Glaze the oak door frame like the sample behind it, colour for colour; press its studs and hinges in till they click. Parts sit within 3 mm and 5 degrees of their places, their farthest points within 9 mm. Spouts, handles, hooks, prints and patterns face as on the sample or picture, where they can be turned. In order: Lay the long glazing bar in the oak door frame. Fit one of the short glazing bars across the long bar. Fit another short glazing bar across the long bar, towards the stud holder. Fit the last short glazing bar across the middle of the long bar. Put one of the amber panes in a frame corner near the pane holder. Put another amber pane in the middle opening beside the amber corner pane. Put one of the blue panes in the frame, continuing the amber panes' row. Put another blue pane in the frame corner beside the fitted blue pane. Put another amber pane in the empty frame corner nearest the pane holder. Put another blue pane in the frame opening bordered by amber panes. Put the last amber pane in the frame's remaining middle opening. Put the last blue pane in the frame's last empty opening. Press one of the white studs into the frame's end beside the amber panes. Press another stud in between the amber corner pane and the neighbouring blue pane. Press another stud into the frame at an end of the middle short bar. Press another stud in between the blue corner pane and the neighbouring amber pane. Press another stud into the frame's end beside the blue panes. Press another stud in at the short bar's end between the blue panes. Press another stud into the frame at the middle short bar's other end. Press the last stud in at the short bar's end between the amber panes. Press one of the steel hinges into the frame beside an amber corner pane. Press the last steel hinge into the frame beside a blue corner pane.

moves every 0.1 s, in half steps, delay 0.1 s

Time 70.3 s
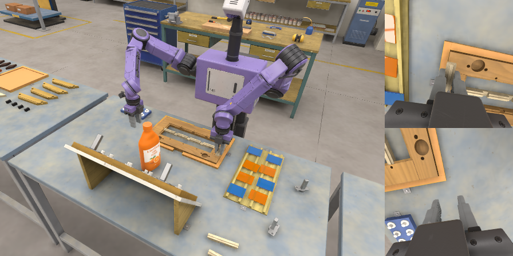C538 R436698503500600500454500411035e434612581 L540707467501600499410501544015e595589470

L406510597e408514535
L415524588501502502500e409524533
L432540570e421534517
L459548543
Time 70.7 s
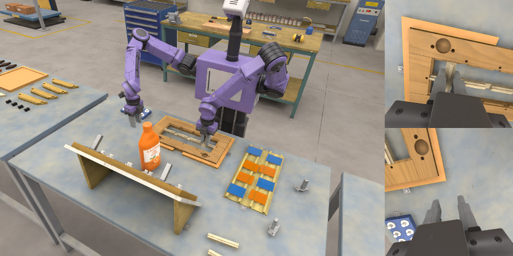C538 R436698503500600500454500411035e434612581 L524709483501600499411501545015e579591476

L480544519
hold
hold
L500502500
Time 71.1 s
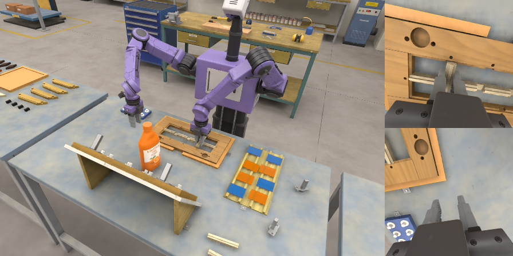C538 R435698503500600500454500411035e434612581 L519716488500600500411500545015e571596477

hold
hold
L500500500498502514500
L502498499497502529500
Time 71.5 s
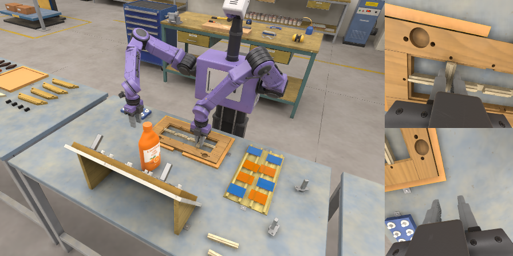C538 R435698503500600500454500411035e434612581 L519716488500600500411500545015e571596477

L503500501497502529500
L504500503
L503502505
L502504504502500499500
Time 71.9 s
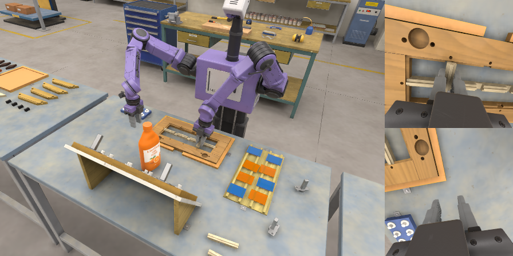C538 R436698503500600500454500411035e434612581 L519716488486599498412489546015e572592481

L502506504505500497500
L504508503509500495500
L505506502509500495500
L508506498506500495500
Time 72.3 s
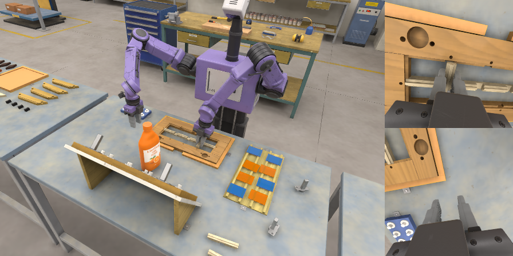C538 R435698503500600500454500411035e434612581 L519717489487599501412488546015e573593479

L506506499500500487500
L506508499494500476500
L504508500488500468500
L503508501485500465500e451520527
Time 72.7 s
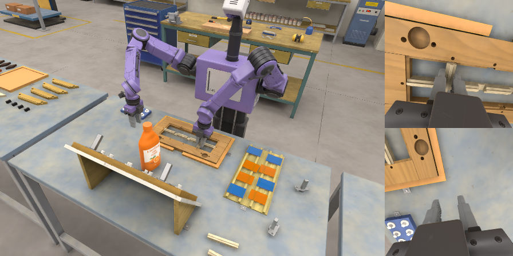C538 R435698503500600500454500411035e434612581 L520718488494600502411494545015e572596477

L499506503487500475500
L497504504
L497506504500500504500
L499508503504500516500
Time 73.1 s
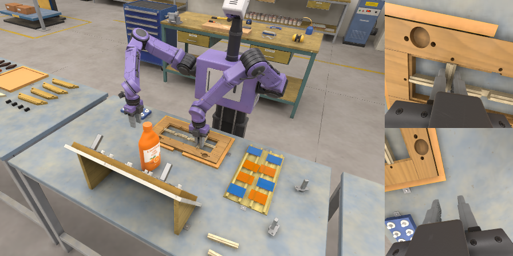C538 R435698503500600500454500411035e434612581 L520719488510599495412511545015e566598480

L499514503505500522500
L501516502505500522500
L501512502504500512500
L501508502501500502500
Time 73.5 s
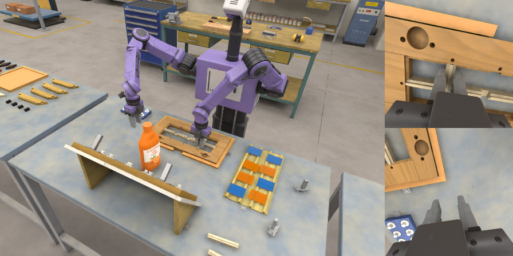C538 R436698503500600500454500411035e434612581 L520720488500600498411501546015e568597479

hold
hold
L501506502
hold
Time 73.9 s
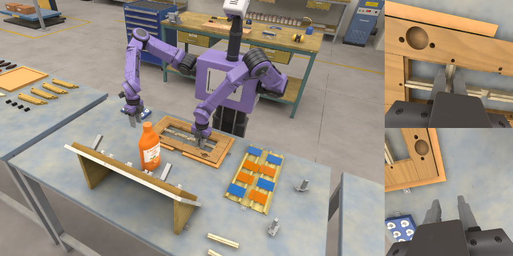C538 R436698503500600500454500411035e434612581 L520721488499600499411500545015e568597478

hold
L500504500
L500502500500500500519
hold
L500500500
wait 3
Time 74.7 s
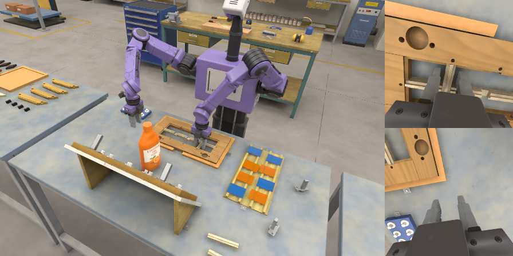C538 R435698503500600500454500411035e434612581 L520721488499600498411500545034e568597479

L500496500
L500476500
L500450500
L500422500e551464494
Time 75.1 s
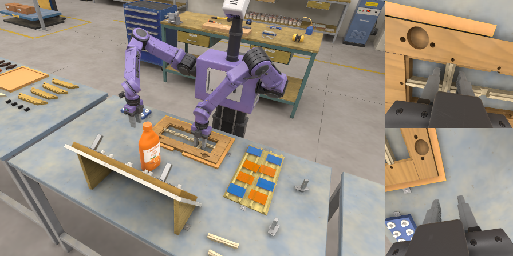C538 R435698503500600500454500411035e434612581 L520719488499600498411500545034e569597479

L507406496e565460492
L527404477
L551414454
L575442431
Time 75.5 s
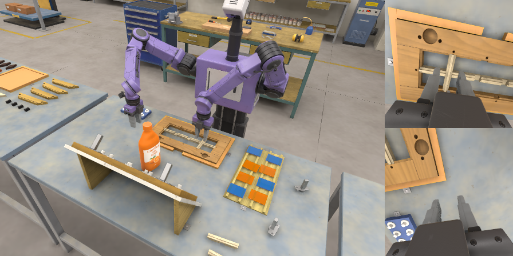C538 R435698503500600500454500411035e434612581 L522703487499600498411500545034e579590478

L593470417e611488466
L601490411501500497500e609502463
L603498407
L603502407
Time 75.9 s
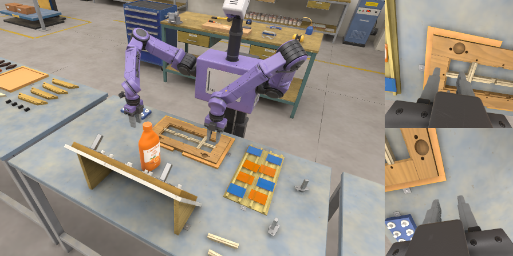C538 R436698503500600500454500411035e434612581 L537697473499600499411499545034e598587472

L603502407
L603502407e606522484
L603502407
L605502406501500497500
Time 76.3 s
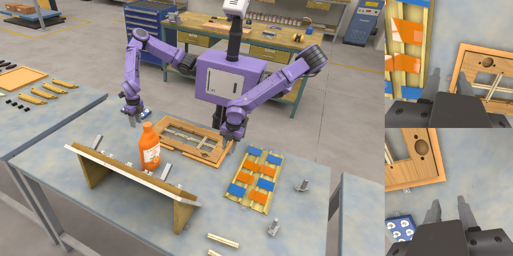C538 R435698503500600500454500411035e434612581 L554697457499600499411499545034e616589469

L604502405e597534500
L604502405e591538503
L604502405e586540506
L605502406e576538509
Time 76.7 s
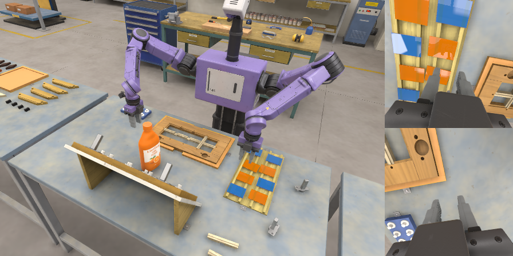C538 R436698503500600500454500411035e434612581 L571697441499600500411499546034e634595468

L601502408e565538509
L588502422e551532508
L569502438e534526505
L544500462
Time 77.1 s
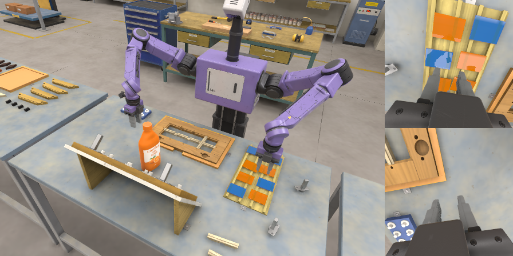C538 R436698503500600500454500411035e434612581 L587698427499600500411499546034e646602470

L521500480
hold
hold
hold
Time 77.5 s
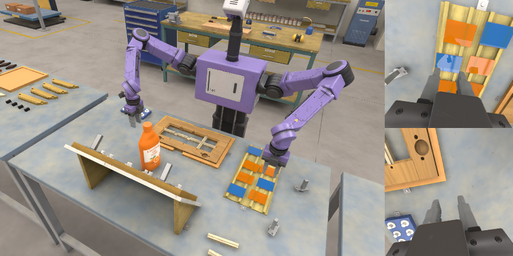C538 R436698503500600500454500411035e434612581 L591698423500600500411500546034e649603470

hold
B500500496
B500500485
B500500468
R497500504 L496498502 B500500452
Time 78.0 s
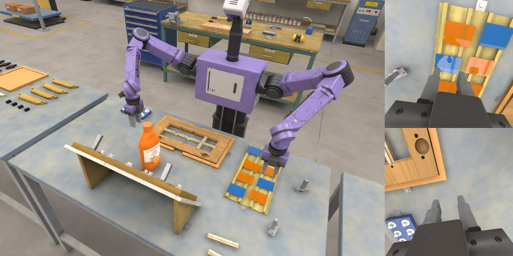C538 R435698505500600500453500412035e435612583 L589698423500600499412500547034e647603469

L494498501 B500500440
B500500432
R499500503500502500500 B500500428
B501500429
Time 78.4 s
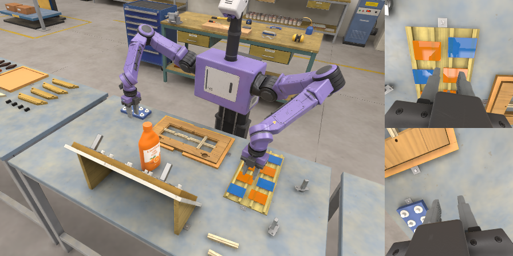C538 R427698527500600500439500421035e440612604 L566698420500600499421500561034e631603456

B501500434
B500500443
B500500455
R501500499 B500500471
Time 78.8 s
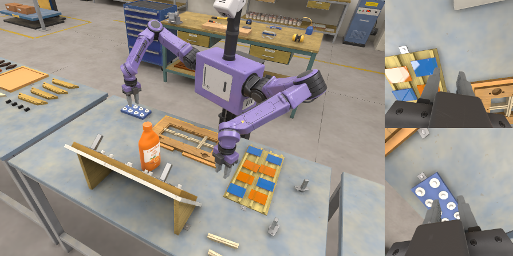C538 R423698554500600500424500435035e451612627 L538698422500600499434500575034e609603445

L503500500
R501500496500498500500 L505502497
R501498496
hold
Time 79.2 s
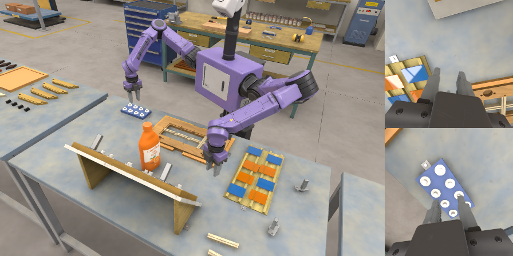C538 R423698561500600500421500438035e454612632 L531698424500600499438501578034e603603443

hold
hold
L499498502
hold
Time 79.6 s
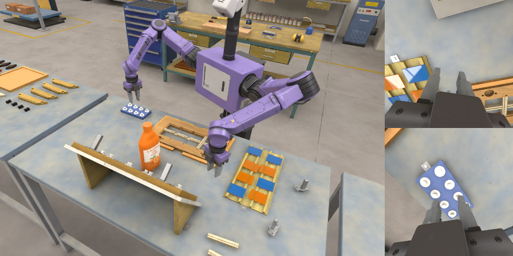C538 R423698560500600500422500438035e454612632 L532698424500600499438500578034e604603443

hold
L502504478500516500504
L504508454500532500500
L505514417500544500500
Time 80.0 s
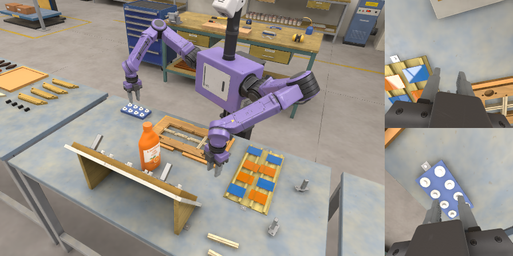C538 R423698560500600500422500438035e454612632 L532698423500600499439500579038e604604443

L508518391500548500500
L508520375500550500500e487554469
L509522371500550500500e478554470
L509520371500550500500e467550471
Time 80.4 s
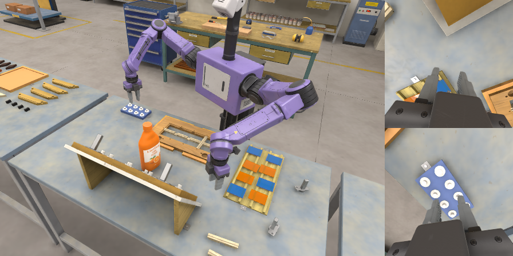C538 R423698560500600500422500438035e454612632 L533700407500600500463500593038e603611438

L509520371500548500500e457550473
L509520371497548500500
L507522370497548500500
L507526370497550500500
